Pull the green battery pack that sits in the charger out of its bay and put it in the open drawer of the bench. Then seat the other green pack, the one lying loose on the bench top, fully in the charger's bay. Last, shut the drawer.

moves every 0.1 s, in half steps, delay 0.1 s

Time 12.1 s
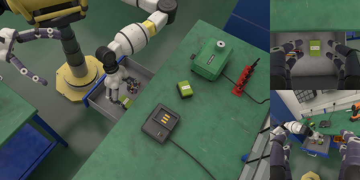C562 R407701397593537492478534408202t529383735i529616735m471616735r471384735e233738399 L494797398530592475439499421102t529564735i529437734m471436734r471563735e554719500

L528400503503508500500
L541402503502510499500
L555414505502512499500
L571420505500516500500
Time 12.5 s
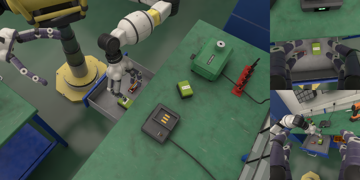C562 R407701397593537492478534408202t529383735i529616735m471616735r471384735e233738399 L500775398528592474433499426102t529564735i529437734m471436734r471563735e557708505

L583434505500518500500
L590448507500518500500
L597464506500518500500
L603474507500520500500
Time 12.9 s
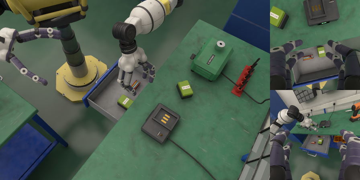C562 R407701397593537492478534408202t529383735i529616735m471616735r471384735e233738399 L517760399524593471423499436102t529564735i529437734m471436734r471563735e565703518

L606486510500520500500e531502567
L609494508499520498500e529508564
L609496508499520498500e526514561
L607500509499520498500
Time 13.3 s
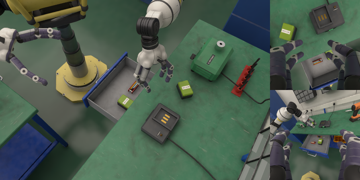C562 R407701397593537492478534408202t529383735i529616735m471616735r471384735e233738399 L540756400518593468414499450102t529564735i529437734m471436734r471563735e572705532

L606500510497518497500
L607500509497518497500
L606502507499518498500
L603508507499516498500
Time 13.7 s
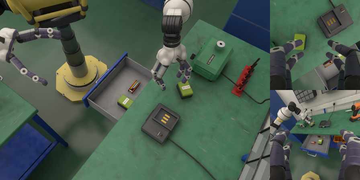C562 R407701397593537492478534408202t529383735i529616735m471616735r471384735e233738399 L563756402513593465407499465102t529564735i529437734m471436734r471563735e576708543

L587518507499512498500
L571526505499506496500
L545526502
L524522501e503502513
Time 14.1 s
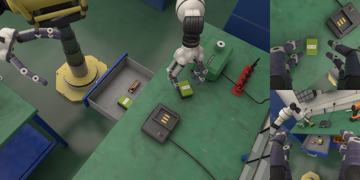C562 R407701397593537492478534408202t529383735i529616735m471616735r471384735e233737399 L582760403508593464403499475102t529564735i529437734m471436734r471563735e577712547

hold
L503502500
hold
L500502500500500500500
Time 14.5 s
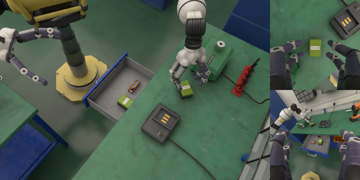C562 R407701397593537492478534409202t529383735i529616735m471616735r471384735e233737399 L586762403509593464403500474102t529564735i529437734m471436734r471563735e578712548

hold
Lt500495500i500505500m500505500r500495500
L497508500
L497520500t500495500i500505500m500505500r500495500
